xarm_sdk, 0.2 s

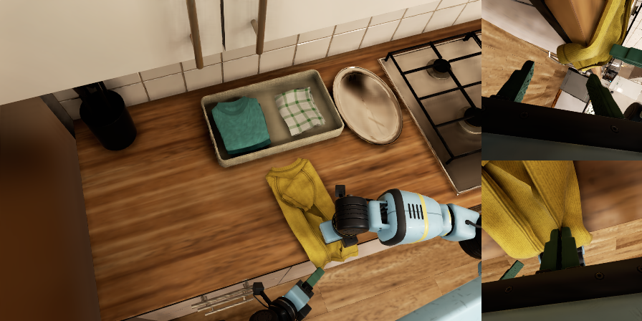R 524 -46 951, -1 -11 -99, -1 -99 11, 3. L 442 56 905, 39 -78 -49, 22 -44 87, 74. Base. Camera 374 281 1944, 40 -13 -91, -29 -96 1
right.set_servo_cartesian([524.3, -46.0, 950.7, 173.5, 0.4, -0.5])
right.set_gripper_position(22)
left.set_servo_cartesian([442.2, 56.2, 904.5, 119.2, 0.1, 26.3])
left.set_gripper_position(568)
base.move(0.0, 0.0, 0.0)

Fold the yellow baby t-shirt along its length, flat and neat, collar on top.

right.set_gripper_position(17)
left.set_servo_cartesian([446.6, 43.3, 900.5, 119.1, 0.1, 26.3])
left.set_gripper_position(599)
